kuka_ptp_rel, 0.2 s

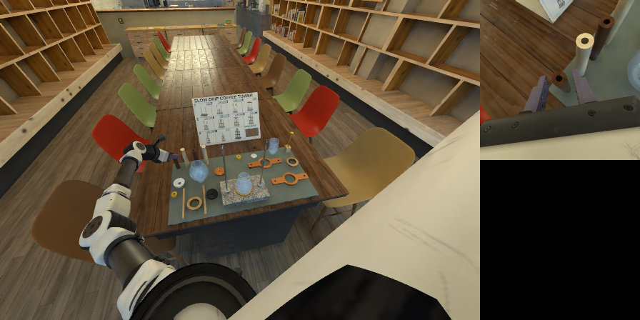R joints -32 70 80 53 79 54 51, 973 -75 833, 36 -60 -72, -86 -51 -1, 40. Torso joints 671. Base. Head -32 46. Camera 238 -43 1463, 59 -37 -72, -53 -85 0

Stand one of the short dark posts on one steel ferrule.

PTP_REL {A1 0.11, A2 -0.10, A3 0.00, A4 -0.20, A5 -0.02, A6 -0.08, A7 0.16}
